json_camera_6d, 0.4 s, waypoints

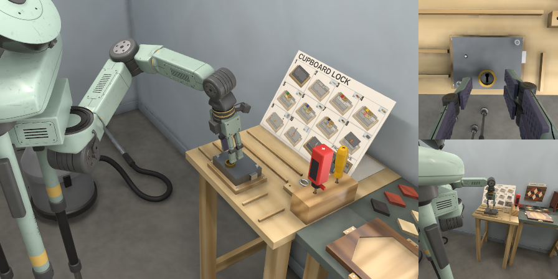R 64 34 1379, 15 75 65, 53 49 -69, 47. Base. Camera 932, 0 -82 -58
{"arm": {"position": [0.064, 0.034, 1.379], "rotation": [0.832, -0.449, 0.325, 0.534, 0.493, -0.687], "gripper": 0.047}, "base": [0.000, 0.000, 0.000]}

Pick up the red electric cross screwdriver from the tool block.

{"arm": {"position": [0.177, 0.057, 1.258], "rotation": [0.656, -0.755, -0.026, 0.538, 0.491, -0.685], "gripper": 0.066}, "base": [0.000, 0.000, 0.000]}
